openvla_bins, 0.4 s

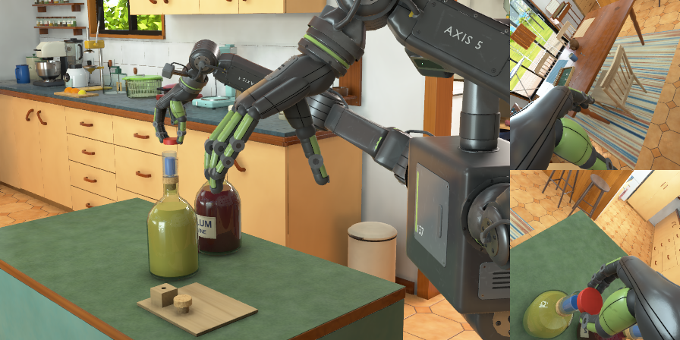R -203 -79 1702, 2 98 20, -78 -11 62, 36, tips 16 20 125, 24 71 126, 6 71 125, -10 43 56, -22 41 51. L 16 7 778, 2 97 22, 100 -4 9, 96, tips 15 12 123, 21 -106 124, 4 -106 125, -13 -107 122, -28 -104 102. Base. Camera 643, -2 -97 -22

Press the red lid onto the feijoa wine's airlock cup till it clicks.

122 130 134 130 126 127 58 127 127 128 128 128 128 128 129 128 128 128 128 128 128 128 128 128 128 128 128 128 255 128 128 128 128 128 128 128 128 128 128 128 128 128 128 128 128 128 128
